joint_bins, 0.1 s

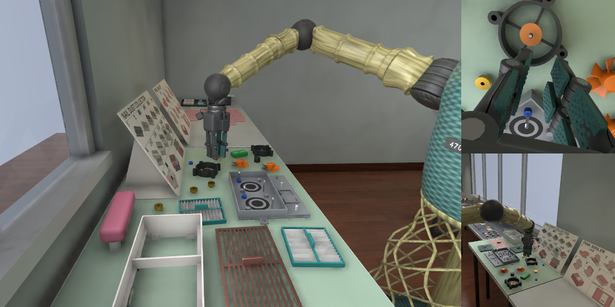R joints 120 53 44 102 -75 -66 -87, 739 -365 85, 0 1 -100, -81 -59 0, 25. Torso joints 570. Base. Camera 797 507 426, -12 -92 -36, -99 11 4

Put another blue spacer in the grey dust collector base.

123 128 131 118 129 125 96 57 128 128 128 128
